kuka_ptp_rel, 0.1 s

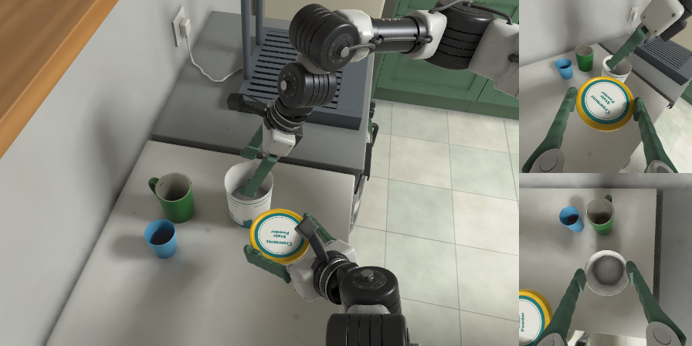R joints 113 35 -71 77 -83 -19 -65, 748 -286 158, 38 9 -92, 22 -98 0, 82. L joints 98 11 -72 97 -47 -42 -84, 654 -139 172, 56 -59 -58, -72 -69 0, 111. Torso joints 433. Camera 613 241 865, 13 -59 -80, -98 -21 0

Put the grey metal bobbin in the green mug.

R: PTP_REL {A1 3.09, A2 -2.68, A3 -5.68, A4 -5.18, A5 0.13, A6 5.14, A7 -0.92}
R: GRIP(49.5)
L: PTP_REL {A1 -0.07, A2 0.04, A3 -0.02, A4 -0.01, A5 0.09, A6 0.02, A7 -0.08}
L: GRIP(101.7)
